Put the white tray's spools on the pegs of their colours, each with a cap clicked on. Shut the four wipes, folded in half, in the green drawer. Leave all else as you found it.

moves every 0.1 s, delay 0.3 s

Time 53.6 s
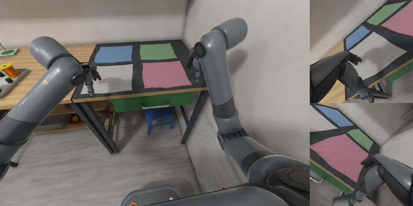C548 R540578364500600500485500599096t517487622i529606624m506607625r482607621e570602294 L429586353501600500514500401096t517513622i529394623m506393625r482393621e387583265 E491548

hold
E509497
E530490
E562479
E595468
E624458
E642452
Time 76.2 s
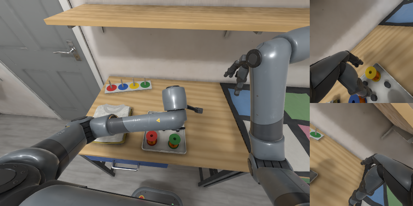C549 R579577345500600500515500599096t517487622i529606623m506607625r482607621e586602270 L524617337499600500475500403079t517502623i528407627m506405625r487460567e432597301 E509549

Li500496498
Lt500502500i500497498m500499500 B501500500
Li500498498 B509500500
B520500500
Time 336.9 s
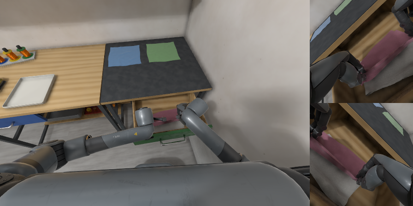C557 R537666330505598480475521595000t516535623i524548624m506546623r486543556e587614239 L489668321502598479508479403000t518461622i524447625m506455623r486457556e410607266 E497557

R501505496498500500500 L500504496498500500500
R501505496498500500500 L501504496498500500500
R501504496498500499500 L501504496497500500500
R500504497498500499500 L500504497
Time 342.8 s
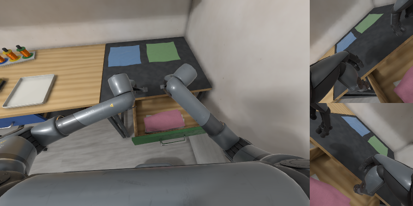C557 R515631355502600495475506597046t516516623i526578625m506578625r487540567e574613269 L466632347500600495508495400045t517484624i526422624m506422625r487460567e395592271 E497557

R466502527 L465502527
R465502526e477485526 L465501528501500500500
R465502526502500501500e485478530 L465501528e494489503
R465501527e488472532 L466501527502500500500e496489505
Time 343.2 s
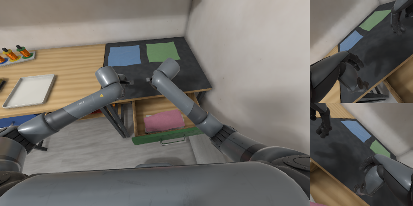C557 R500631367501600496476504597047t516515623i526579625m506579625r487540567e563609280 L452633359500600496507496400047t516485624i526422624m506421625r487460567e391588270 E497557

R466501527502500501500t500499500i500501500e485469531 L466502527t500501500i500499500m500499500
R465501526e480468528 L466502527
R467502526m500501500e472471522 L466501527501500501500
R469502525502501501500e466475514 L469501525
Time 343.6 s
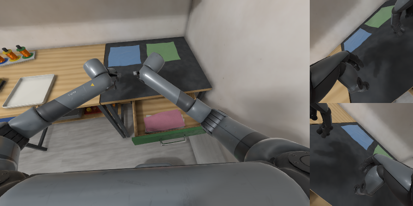C557 R485632378501600497476503597047t516515623i526579625m506579625r487540567e555600293 L436633371500600498507498400047t516485624i526421624m506421625r487460567e388584271 E497557

R472502521e464479508 L472501522501500500500
R478501516e469482503 L479501517
R485501511501500501500e476486501 L485500512502500500500
R492500506 L493500506
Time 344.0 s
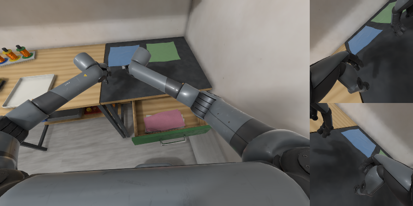C557 R473633388501600498476502597049t516514623i527579625m506580625r487540567e542587303 L423634381500600499507499400049t516486624i527421624m506420625r487460567e389581275 E497557

hold
R500500500 L500500499
hold
hold
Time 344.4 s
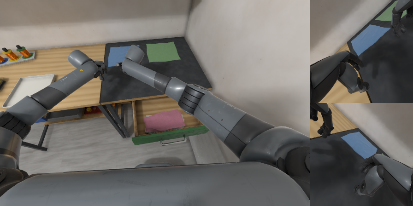C557 R464633395501600500476500597049t516514623i527579625m506580625r487540567e532581304 L415634388500600500507500400049t516486624i527421624m506420625r487460567e390580277 E497557

hold
B503500500
B510500500
B521500500
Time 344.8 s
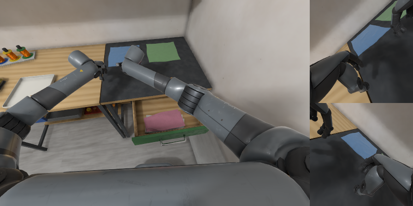C557 R464633395500600500476500597049t516514623i527579625m506580625r487540567e531581304 L415634388500600501507501400049t516486624i527421624m506420625r487460567e390580277 E497557

B533500501
B543500501
B550500501
B556500501
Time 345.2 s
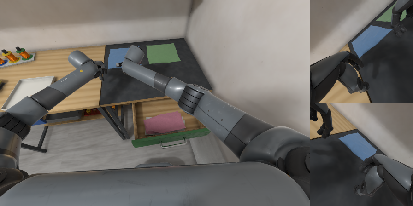C557 R464633396500600501476499597049t516514623i527579625m506580625r487540567e531581304 L415634389500600501507501400049t516486624i527421624m506420625r487460567e390580277 E497557

B561500501
B563500501
B563500501
B560500501
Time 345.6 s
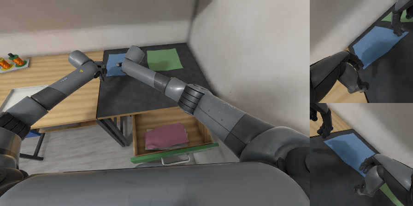C557 R464633395500600500476500597049t516514623i527579625m506580625r487540567e532581301 L415634388500600501507501400049t516486624i527421624m506420625r487460567e390580274 E497557

B554500501
B547500501
B539500501
B530500500
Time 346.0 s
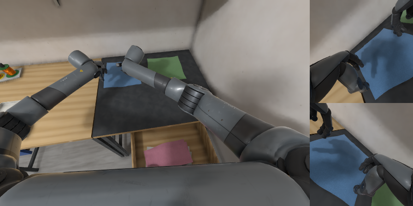C557 R464634395500600500476500597049t516514623i527579625m506580625r487540567e532581304 L415635388500600501507501400049t516486624i527421624m506420625r487460567e390580276 E497557

B518500500
B507500500
hold
hold
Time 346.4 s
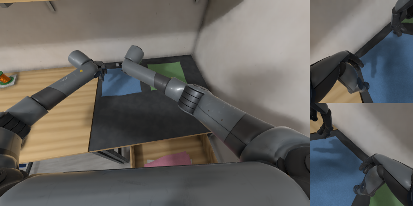C557 R464634395500600500476500597049t516514623i527579625m506580625r487540567e532581303 L415635388500600500507500400049t516486624i527421624m506420625r487460567e390580275 E497557

hold
hold
hold
hold
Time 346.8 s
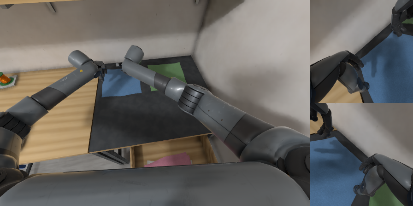C557 R464633395500600500476500597049t516514623i527579625m506580625r487540567e531581305 L415634388500600501507501400049t516486624i527421624m506420625r487460567e390580278 E497557

hold
hold
R501502500 L501502501
R501505501 L501505501
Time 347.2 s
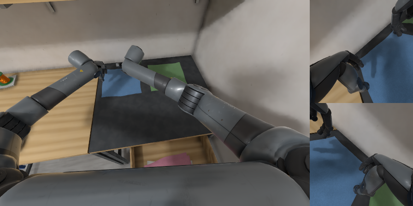C557 R464634395500600500476500597049t516514623i527579625m506580625r487540567e532581304 L415635388500600501507501400049t516486624i527421624m506420625r487460567e390580277 E497557

R502506501 L501506500
R501505500 L501505500
R502505500 L502505500500501500500
R502505500 L502505501
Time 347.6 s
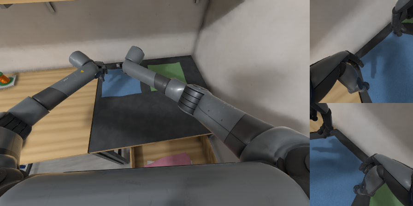C557 R464635395500600500476500597049t516514623i527579625m506580625r487540567e531581304 L415636388500600501507501400049t516486624i527421624m506420625r487460567e390580277 E497557

R502505501500501500500 L502506501
R502506500 L501506501
R501505500 L501506500499500500500
R501505500 L501505500
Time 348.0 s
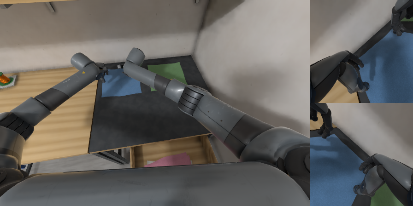C557 R465637395500600500476500597049t516514623i527579625m506580625r487540567e531582304 L416638389500600501506501400049t516486624i527421624m506420625r487460567e391581278 E497557

R500505500 L501505500
R501506500 L500506500
R501506500 L500506500
R500505500 L500505500
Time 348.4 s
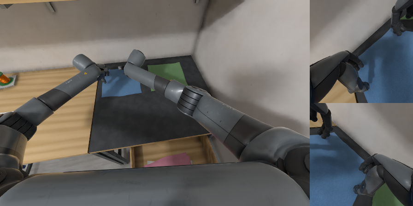C557 R465639396500600500477500597049t516514623i527579625m506580625r487540567e531582303 L416641389500600500506500400049t516486624i527421624m506420625r487460567e392582278 E497557

R500504500 L500503500
Re502498502 L500501500
hold
R500499500
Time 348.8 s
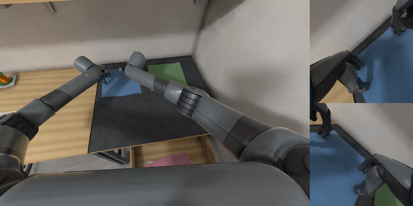C557 R466642396500600500477500597049t516514623i527579625m506580625r487540567e530582303 L416643389500600500506500400049t516486624i527421624m506420625r487460567e393583278 E497557

hold
hold
R500501500 L500501500
R500502500 L500502500
R500502500
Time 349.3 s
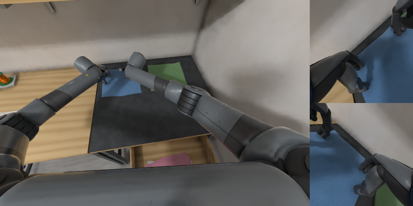C557 R466642396500600500477500597049t516514623i527579625m506580625r487540567e530582303 L416643389500600500506500400049t516486624i527421624m506420625r487460567e393583278 E497557

R500502499 L500502500
R500503499 L500502500
L500502500
L500503500
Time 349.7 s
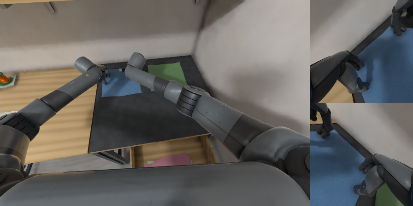C557 R466643396500600500477500597049t516514623i527579625m506580625r487540567e530582303 L416644389500600500506500400049t516486624i527421624m506420625r487460567e393583278 E497557

Rt501499500
Lm500499500
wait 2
Rt500505500i500496500m500496500 Lt501495500i500504500m500504500
R500503500i500495500m500495500 Li500505500
hold
Rt500504500i500495500m500495500 Lt500495500i500505500m500505500
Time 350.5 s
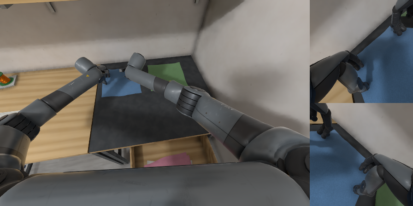C557 R466643396500600501477499597050t517514623i527580625m506580624r487540567e530582304 L416644389500600500506500400049t516486624i527421624m506420624r487460567e393584279 E497557

Rt500504500i500495500m500495500
Ri500495500m500495500 Li500504500m500505500
Rt500504500i500495500m500499500 Lt500495500i500504500m500505500
Rt500504500i500495500 Li500504500m500505500
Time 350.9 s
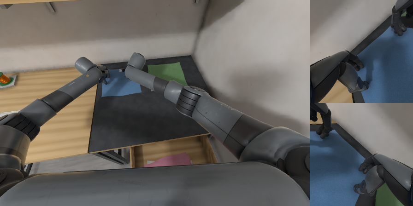C557 R466643396500600501477499597043t517517623i526575625m506578625r487540567e529582304 L416644389500600500506500400043t517483624i526425624m506423624r487460567e393584279 E497557

Rt500505500i500495500 Lt500495500i500505500m500505500
Rt500505500i499495500 Lt500494500i500505500m500505500
R500503500t500506500i499494500 Li500505500m500505500
Rt500506500i499494500 Lt501494500i500505500m500505500
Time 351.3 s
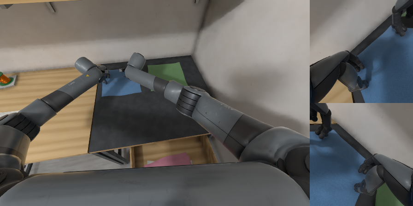C557 R465643396500600501477499597038t517519624i526570625m506577625r487540567e529582304 L416644389500600500506500400037t516480624i526428625m506426625r487460567e393584279 E497557

Rt500506500i499493500 Lt501493500i500505500m500506500
Rt500506500i500497499 Lt501493500i499505500m500506500
Rt500505500 Lt501494499i499506500m500506500
Rt500505500 L500502500t501496499i499506500m500506500
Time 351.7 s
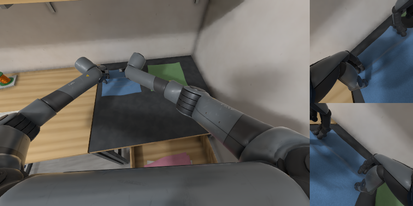C557 R465642396500600501477499597032t517523624i525565625m506577625r487540567e529582304 L416644389500600500506500400028t516477624i525434625m506431625r487460567e393584279 E497557

Rt500506500 L499502500500500500500i499507500m500506500
Rt501506500 Li499508499m500507499
R501503501t501507499 Li499509499m500507499
R501503501t501512497i500495499m500495499r500500499 L500504500i499509499m500506500
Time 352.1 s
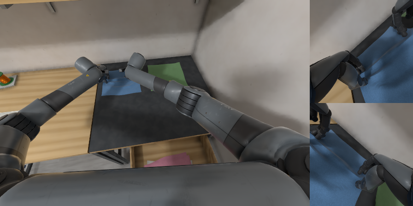C557 R465643396500600501477500597025t516528624i525563625m506577625r487540567e529582304 L416644389500600500506500400018t517473624i525438625m506437625r487460567e393584279 E497557

Rt503523492i499489497m500489497r500500497 Li499506499m500505500
Rt504531486i499484494m500484495 Li500505499m500505500
Rm500487496r500500497 Lm500506500
Rt503520490i499488496r500500497 Lt500495499i500501500m500502499
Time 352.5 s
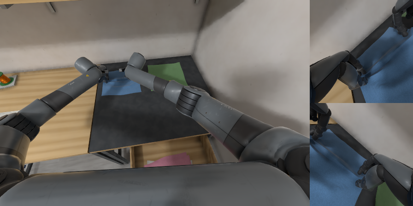C557 R465642396500600500477500597021t516532624i525562624m506576625r487540567e529582304 L416644389500600500506500400009t517472624i524448625m506445625r487460567e393584279 E497557

Rr500500497 L500503498t501482495i499507497m500507495r500499498
R500502500t504519491i499487495r500500497 Lt502471490i499512494m500512492r500500497
Ri499486495m500496500r500500497 Lt503470488i499514493m500514492
Rt504520491 Lr500500497
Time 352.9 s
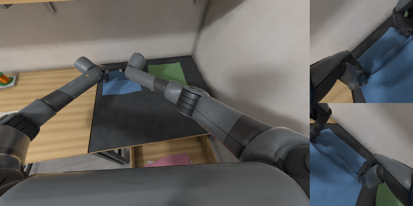C557 R466643396500600500477500597000t516545620i524557623m506562620r487540563e529582303 L416644389500600501506501400005t517472624i524452624m506449626r487460567e393584279 E497557

R500503501i499485495m500495499r500501497 Lm500508496r500500497
Rt504521490i499484494m500495498 L500502501i499515493m500508496r500500497
Rm500494498 Lr500500497
Ri499484494r500501499 Lt504476489m500509495r500500497
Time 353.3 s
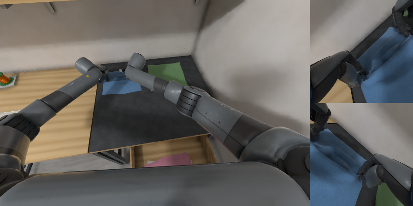C557 R466643396500600500477500597000t516546620i524557624m506561622r487540559e529582304 L416644389500600500506500400000t516461621i523453624m506456621r487460564e393584279 E497557

Rt505522490r500502499
Rt505522489 Lt504475489m500509495r500499498
Rt505523489i499483493m500494497 Lr500499498
R500502501 L499501501
